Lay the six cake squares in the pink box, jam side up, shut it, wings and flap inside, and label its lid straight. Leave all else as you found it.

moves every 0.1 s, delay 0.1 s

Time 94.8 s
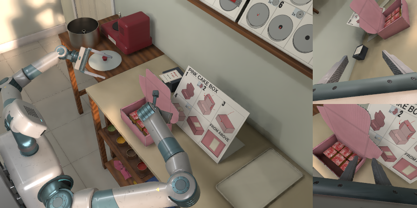C545 R514790511524574563593500464044e525751389 L437797611595524481469571437109e305807580

R518481473494475501500 L506492525525494497500
R518481473494475501500 L506491525525493497497
R519481472494475501500 L505490526525493497500
R519481472494474500500 L505488525525493497497
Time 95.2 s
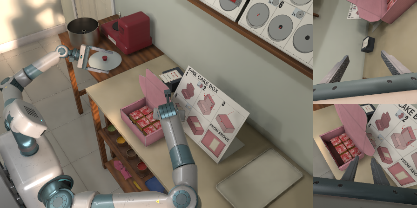C545 R520784503506579562600500491039e525753380 L439795620597524495476587457102e306808581

R519480472494474499500 L504487525525494497500
R519481472494474499500 L504486525525494497497
R519481472493475499500 L504485525525493497500
R519481471493475498500 L503484524525493497497
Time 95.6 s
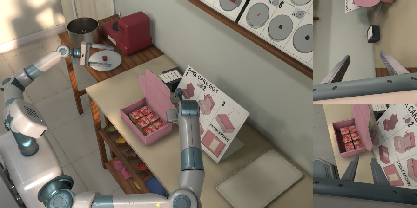C545 R527778494489583555598500519039e525754379 L441792629598520508482597482096e308808581

R519482472494476497500 L503482523525493497500
R518483473494477497500 L502481522525493498496
R516485477495481497500 L502481521525493498500
R512488481496485498500 L502480520525493498497
